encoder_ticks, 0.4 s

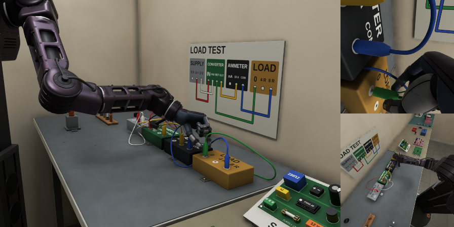R joints -44 18 61 96 -11 -57 13, -41 -647 81, -65 -37 -66, 46 -89 4, 7, tips 13 26 105, 13 53 105, 6 37 58, -8 34 55, -18 33 49. Torso joints 790. Base. Camera -805 -536 337, 98 -2 -21, -2 -100 0
1551,2248,2742,3144,1928,1398,2197,7,13,26,105,13,53,105,6,37,58,-8,34,55,-18,33,49,790,0,0,2048

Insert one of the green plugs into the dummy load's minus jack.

1509,2271,2822,3143,2176,1386,2173,7,13,26,105,13,53,105,6,37,60,-9,34,55,-18,33,49,790,0,0,2048
